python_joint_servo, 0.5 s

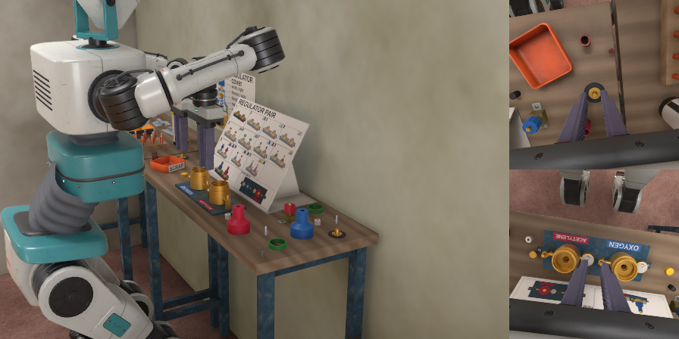R joints 109 14 -105 113 -77 73 -85, 338 -6 100, 0 0 -100, 2 100 0, 23. L joints 98 69 -109 107 89 -78 36, 426 365 39, 1 0 -100, 2 100 0, 24. Torso joints 254. Base. Camera -354 -1477 629, 47 82 -32, 87 -50 0
right.servo_j([1.904, 0.241, -1.841, 1.967, -1.337, 1.278, -1.478])
right.gripper.move(0.023)
left.servo_j([1.715, 1.210, -1.898, 1.860, 1.559, -1.367, 0.623])
left.gripper.move(0.024)
torso.move(0.254)
base.move(0.000, 0.000, 0.000)

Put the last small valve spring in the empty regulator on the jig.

right.servo_j([1.950, 0.649, -1.928, 2.262, -1.409, 1.294, -1.590])
left.servo_j([1.715, 1.210, -1.898, 1.861, 1.558, -1.368, 0.624])
